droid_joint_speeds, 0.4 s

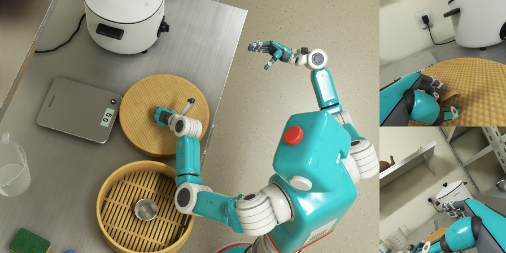R joints 37 22 2 80 -83 64 -152, 434 -116 241, -4 100 2, 100 4 3, 63, tips 10 -8 81, 14 69 82, 3 70 83, -8 70 80, -19 69 68. L joints 39 24 -37 79 4 -59 94, 481 144 54, 43 -36 -83, -69 -72 -4, 17, tips 10 -12 82, 10 -50 83, 4 -29 49, -7 -27 44, -14 -26 39. Torso joints 467. Camera -238 593 1724, 35 -26 -90, -48 -88 7

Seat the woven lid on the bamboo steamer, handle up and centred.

[0.01, 0.00, 0.00, -0.01, 0.00, 0.00, -0.01, 0.00, 0.000, 0.000, 0.000, 0.000, 0.000, 0.000, 0.000, 0.000, 0.000, 0.000, 0.000, 0.000, 0.000, 0.000, 0.000, 0.00, -0.01, 0.00, -0.03, 0.00, 0.02, -0.01, 0.74, 0.000, 0.000, 0.000, 0.000, 0.000, 0.000, 0.000, 0.000, 0.000, 0.000, 0.000, 0.000, 0.000, 0.000, 0.000, 0.000]
